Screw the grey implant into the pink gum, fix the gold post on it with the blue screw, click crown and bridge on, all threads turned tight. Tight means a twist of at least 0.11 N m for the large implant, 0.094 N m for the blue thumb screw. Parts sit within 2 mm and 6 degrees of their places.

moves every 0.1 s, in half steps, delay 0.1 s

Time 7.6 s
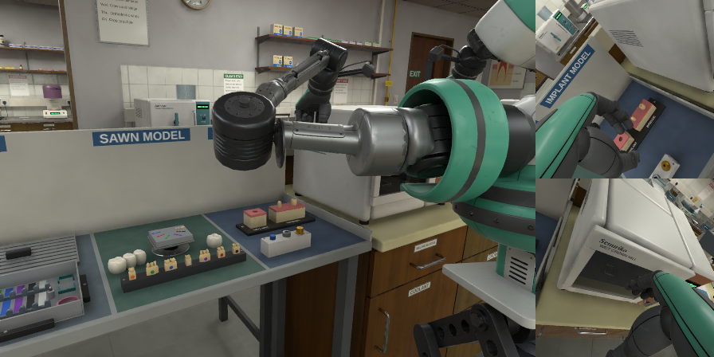C514 R613516483500600500486500599096t515488623i521606624m504606625r487607622l472604602e700489464 L529529471499600500515500401030t515476625i524431626m507430625r490460566l479461559e491507375

L467592483
L465596484502498499500
L462598483
L462596483
L465590484500498500500e508492485
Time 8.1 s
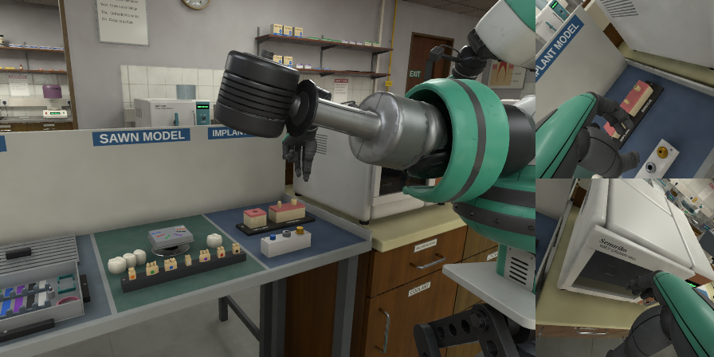C514 R613516483500600500486500599096t515488623i521606624m504606625r487607622l472604602e700489464 L521551467500600500516500401030t515476625i524431626m507430625r490460566l479461559e496498363

L471584486
L474574488
L477566489
L485554492500498500500
L490542494
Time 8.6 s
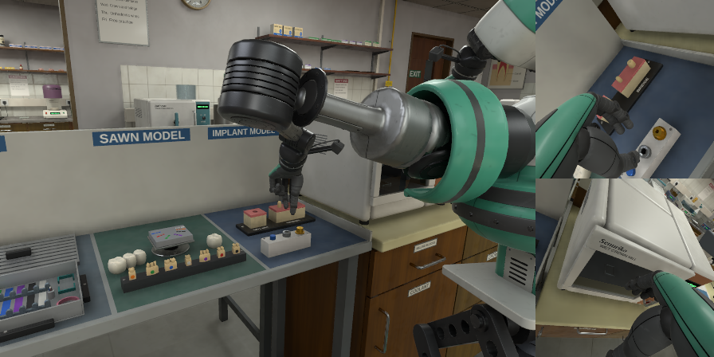C514 R613516483500600500486500599096t515488623i521606624m504606625r487607622l472604602e700489464 L514571463500600500517500401030t515476625i524431626m507430625r490460566l479461559e497496361

L495528498
L497518499
L500508500
hold
L500500500
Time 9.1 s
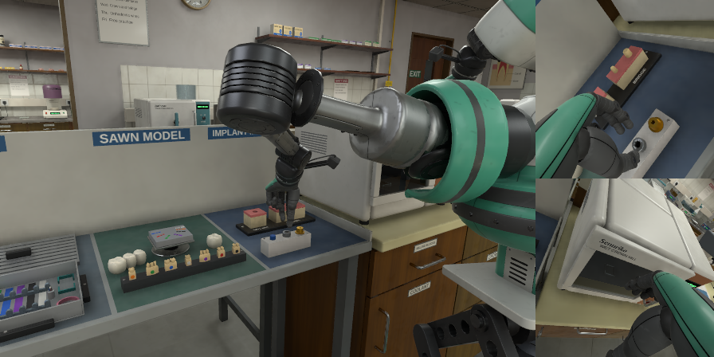C514 R613516483500600500486500599096t515488623i521606624m504606625r487607622l472604602e700489464 L512578463500600500518500402030t515476625i524431626m507430625r490460566l479461559e496497363

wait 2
L500508500
L500516500
L500526500
L498530501
L500528500
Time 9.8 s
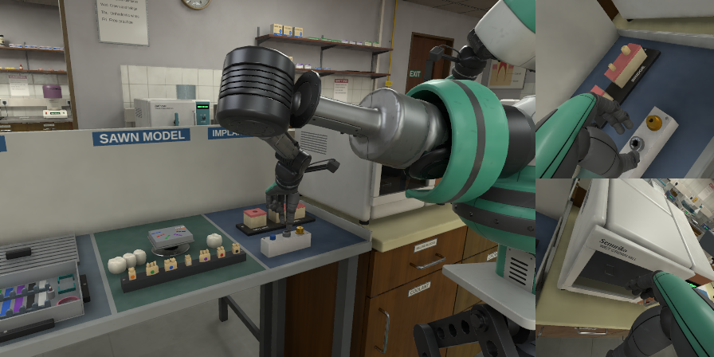C514 R613516483500600500486500599096t515488623i521606624m504606625r487607622l472604602e700489464 L512581463500600500518500402030t515476625i524431626m507430625r490460566l479461559e495499364

L500522500
L500516500
L500510500
L500504500
hold
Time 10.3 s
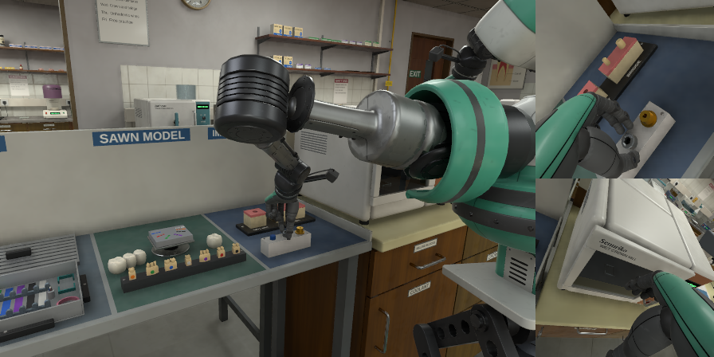C514 R613516483500600500486500599096t515488623i521606624m504606625r487607622l472604602e700489464 L512586463500600500517500402030t515476625i524431625m507430625r490460566l479461559e494501366

Li499499500
L499502498499500498500
Li499498500
Li500498500
hold
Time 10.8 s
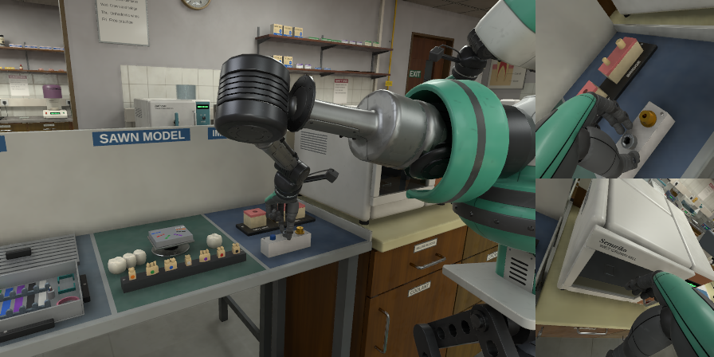C514 R613516483500600500486500599096t515488623i521606624m504606625r487607622l472604602e700489464 L512587463501600500517500402030t515476625i523430625m507430625r490460566l479461559e494501365

Lt501497499i500499500
L500498500t501493499i500502500m499502500r500500499l500500499
Lt501489498i500504500m499504499r500500497l500500497
Lt501486497i500506499m499506498l501500497
L500498500t501488497i500506499m500506498r500500497l501499497
Li499505499m500505499r500500497l501499498
Lt500491497l501499498
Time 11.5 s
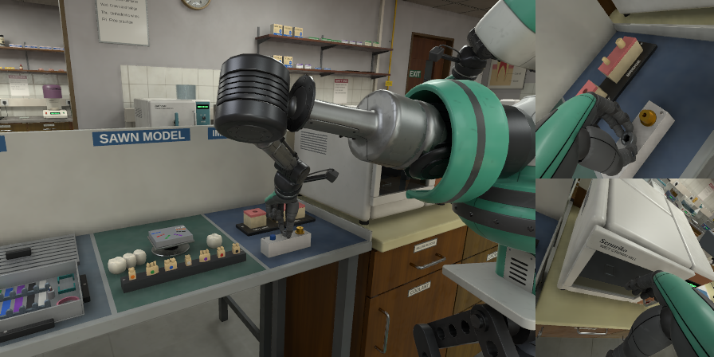C514 R613516483500600500486500599096t515488623i521606624m504606625r487607622l472604602e700489464 L512586462501600500518499402016t516466623i524435624m506435624r490460562l479460556e494500365

Lt500491497i499504499m500504499r500500497l500500498
L499494503t500490497i500505499m500504499l500500498
L500482500m500504499r500499497l500500498
L500470500500498500500l500499498
L500464500500490500500t501489497m500505499r500499498l500499498
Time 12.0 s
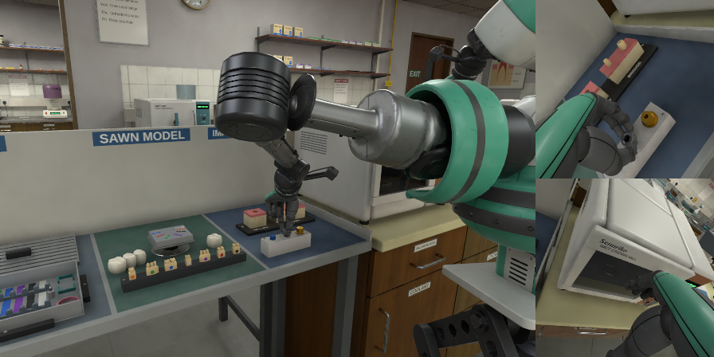C514 R613516483500600500486500599096t515488623i521606624m504606625r487607622l472604602e700489464 L512584463501600500518500402015t515466623i524436625m506436624r490460559l479460553e495500365

L498460501500482500500r500499498
L500456500500472500500i499505499m500506498l500499499
L498454505500466500500i499506499r500499499
L492456515498462501500
L484466526498460501500
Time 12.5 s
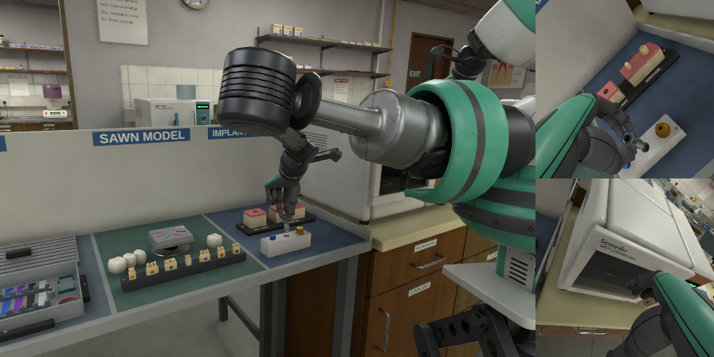C514 R613516483500600500486500599096t515488623i521606624m504606625r487607622l472604602e700489464 L512574463501600500538500407015t516466623i524436625m506436625r490458556l478458551e496498363

L478478536500460500500t501489497m500507498r499498499
L476490541500460500500
L473496545498460501500
L473500545498460501500
L472500543501460502500t502490497i499505499m500505498
